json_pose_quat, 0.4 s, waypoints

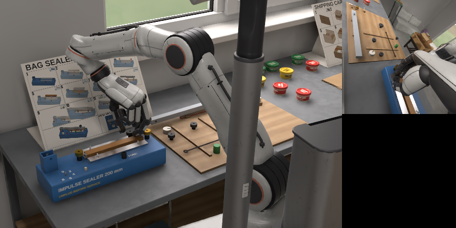R 579 145 103, -1 2 -100, -61 -79 -1, 25, tips 21 43 177, 34 90 178, 9 90 178, -14 57 94, -30 56 84. Base. Camera -729 631 887, 80 -39 -47, -43 -90 1
{"arm": {"position": [0.579, 0.145, 0.103], "rotation": [0.006, -0.946, 0.323, 0.005], "gripper": 0.025, "thumb": [0.021, 0.043, 0.177], "index": [0.034, 0.090, 0.178], "middle": [0.009, 0.090, 0.178], "ring": [-0.014, 0.057, 0.094], "little": [-0.030, 0.056, 0.084]}, "base": [0.000, 0.000, 0.000]}

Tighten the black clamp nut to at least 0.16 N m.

{"arm": {"position": [0.577, 0.147, 0.101], "rotation": [-0.041, -0.996, -0.079, 0.002], "gripper": 0.016, "thumb": [0.021, 0.048, 0.177], "index": [0.033, 0.085, 0.178], "middle": [0.009, 0.085, 0.178], "ring": [-0.014, 0.057, 0.093]}}
